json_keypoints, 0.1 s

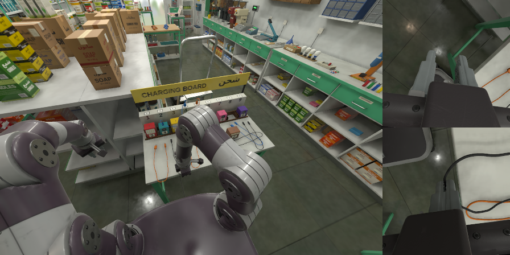R 315 -71 42, 1 0 -100, 100 1 1, 2. L 460 323 233, 26 18 -95, 56 -83 -1, 31. Base. Camera 17 -21 775, 64 -19 -74, -29 -96 0
{"right": {"points": [313.9, -70.5, 161.8, 304.1, -70.9, 41.7, 326.5, -70.7, 42.0]}, "left": {"points": [429.3, 301.0, 347.2, 474.5, 301.7, 233.1, 446.1, 344.0, 233.5]}, "base": [0.0, 0.0, 0.000]}

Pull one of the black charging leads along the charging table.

{"right": {"points": [309.6, -71.5, 145.1, 298.8, -71.3, 25.2, 318.8, -71.1, 25.1]}, "left": {"points": [429.4, 301.0, 347.2, 474.5, 301.6, 233.2, 446.1, 343.9, 233.5]}, "base": [-0.1, 0.1, 0.000]}
